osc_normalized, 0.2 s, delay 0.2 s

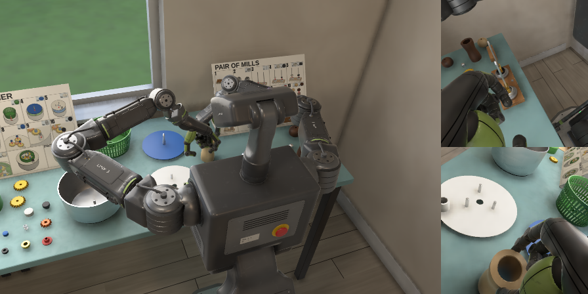R 502 -61 99, -24 0 -97, 0 100 0, 29, tips 15 16 124, 18 77 126, 7 44 66, -9 41 59, -21 40 54. L 302 32 218, -38 1 -92, 3 100 0, 24, tips 17 -19 107, 17 -74 108, 7 -44 74, -10 -41 66, -21 -39 60. Base. Camera -544 342 1079, 68 -30 -67, -35 -94 6

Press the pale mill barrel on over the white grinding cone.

[-0.047, -0.022, 0.113, 0.000, 0.000, 0.000, 0.70, 0.000, 0.000, 0.000, 0.000, 0.000, 0.000, 0.000, 0.000, 0.000, -0.003, 0.006, -0.007, -0.001, 0.004, -0.006, 0.000, 0.000, 0.000, 0.000, 0.000, 0.000, 0.49, 0.000, 0.000, 0.000, 0.000, 0.000, 0.000, 0.000, 0.000, 0.000, 0.000, 0.000, 0.000, 0.000, 0.000, 0.000, 0.000, 0.000, 0.000]
